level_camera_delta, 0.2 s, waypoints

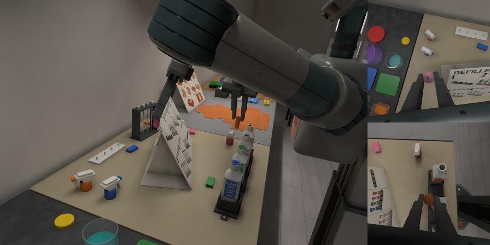R 253 323 957, 17 94 31, 88 0 -48, 25. L -56 243 712, -34 94 -1, -2 0 100, 25. Base. Camera 563, 3 36 93, 100 -9 0

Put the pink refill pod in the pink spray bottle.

R502500502500500500497 L502499502500500501497 B477453500
